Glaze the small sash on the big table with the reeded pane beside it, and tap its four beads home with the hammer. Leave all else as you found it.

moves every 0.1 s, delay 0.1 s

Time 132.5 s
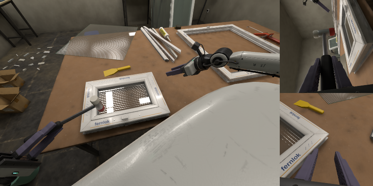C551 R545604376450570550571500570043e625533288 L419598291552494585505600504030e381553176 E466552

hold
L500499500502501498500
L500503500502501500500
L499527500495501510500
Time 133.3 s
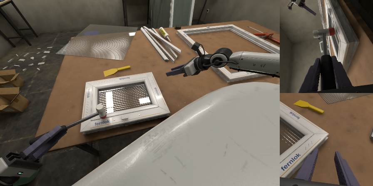C551 R545604376450571550571500570043e625533288 L419603291553500585499600501030e380553178 E466552

L499528499492500512500e497493503
L499508499499500502500e497494505
L501476501507500488500e500501501
L500492501501500498500e500498499
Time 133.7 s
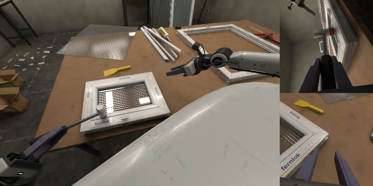C551 R545604376450571550571500571043e626533288 L418604291553501585498600500030e380551179 E466552

L498527498493500511500
L499506499500500502500
L511471503509500486500
L554461515510500485500
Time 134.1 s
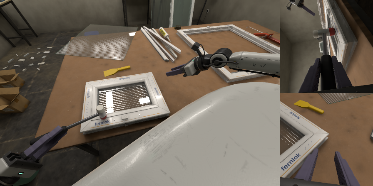C551 R545604376450571550571500570043e626533288 L422601292553497585501600503030e380552179 E466552

L591482521
L571519513495501507500
L525541503490502515500
L501511499499502503500
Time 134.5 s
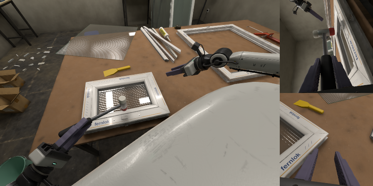C551 R545604376450570550571500571043e625533288 L445608297552510585491599495030e382561183 E466552

L501472501509501487500
L501492501502499497500
L499530498493499511500
L500510499499500503500
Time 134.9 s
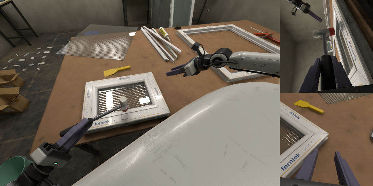C551 R545604376450570550571500571043e625533288 L445608297553509585491599496030e382561183 E466552

L502475501507501489500e499500504
L501492501501500498500e497495502
L498527498493500511500e499498501
L499507499499500501500
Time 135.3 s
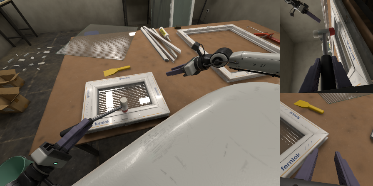C551 R545604376450570550571500571043e625533288 L445608297553509584490599495030e382560184 E466552

L510472503508500486500
L552461514510500485500
L590479520
L572511514498501503500
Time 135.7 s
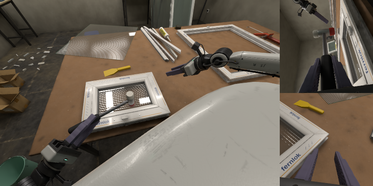C551 R545604376450571550571500570043e625533288 L469599303553497585502600502030e389575187 E466552

L528535504492501513500
L502533499493501512500
L501493500504500495500
L503469501509500486500
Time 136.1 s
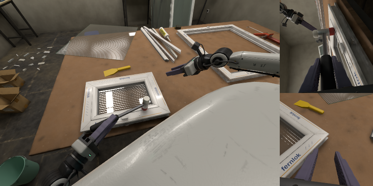C551 R545604376450570550571500570043e625533288 L472608303553506585494600497030e395582187 E466552

L500484502504500495500
L499525499493500510500
L498531498492500512500
L503493500503500496500
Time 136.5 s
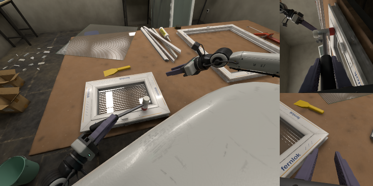C551 R545604376450570550571500571043e625533288 L472608304553509585491599495030e396583186 E466552

L502474501508500488500
L499481502505500493500
L500515498496500506500
L499534498491500514500
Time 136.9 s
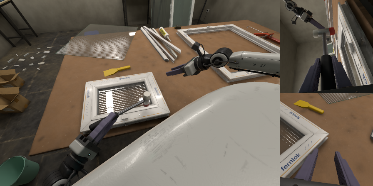C551 R545604376450570550571500571043e625533288 L471608303553509585491599495030e394581187 E466552

L501509499499500503500e509509492
L500486500504501493500e491491508
L499468502507501487500e486486514
L502468501508500488500e491490512
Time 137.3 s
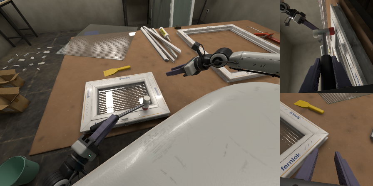C551 R545604376450571550571500570043e625533288 L472601304553497585502600502030e394581188 E466552

L502488499e497497505
hold
hold
L500491500504499496500
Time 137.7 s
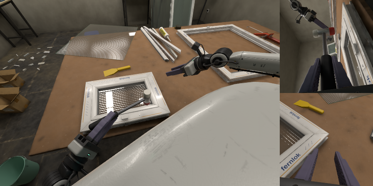C551 R545604376450570550571500571043e625533288 L472600303553497585502600503030e393580189 E466552

L501490500504497496500
L501507500499498503500
L500526499494499511500
L499535499492500514500
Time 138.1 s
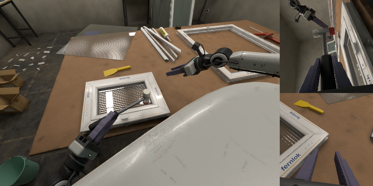C551 R545604376450570550571500571043e625533288 L472604303551504586494600499030e396583185 E466552

L501517499497500505500
L502488501504500494500
L499468502508500488500e487488512
L500471501507500489500e492492508
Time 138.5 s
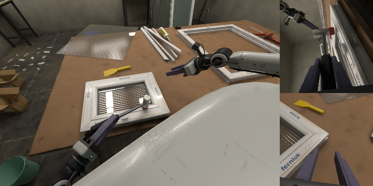C551 R545604376450570550571500570043e625533288 L472601303551498586500600503030e396583186 E466552

L501507499498500502500e504504496
L499534500492500514500
L501521499496500508500
L503484500506500492500e492493508
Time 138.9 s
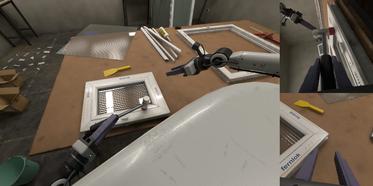C551 R545604376450570550571500571043e625533288 L472608303551509586490599496030e400587183 E466552

L501468501508500487500e485487513
L500487501503500495500e494495505
L498527499493500511500
L500530498493501511500
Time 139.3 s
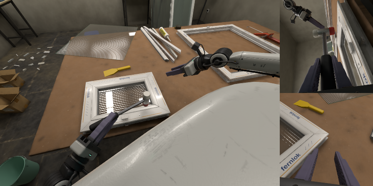C551 R545604376450570550571500570043e625533288 L471608303551510585489599495030e400586182 E466552

L503494500503500496500e492494509
L500475501507500490500e480483518
L484462499509499486500e471470517
L447474488507500489500
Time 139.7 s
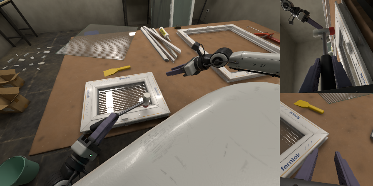C551 R545604376450570550571500571043e625533288 L470600303551496586501600503030e393580187 E466552

L416488481
L432516485496500507500
L470542493489499517500
L495519499496499506500
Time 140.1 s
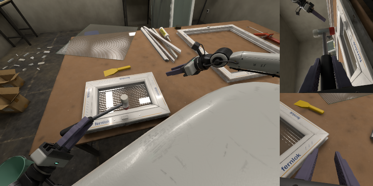C551 R545604376450570550571500570043e626533288 L445607297552508585490599496030e382561183 E466552

L501472501509499487500
L501485501504500494500
L499526499493500511500
L498517499496500506500
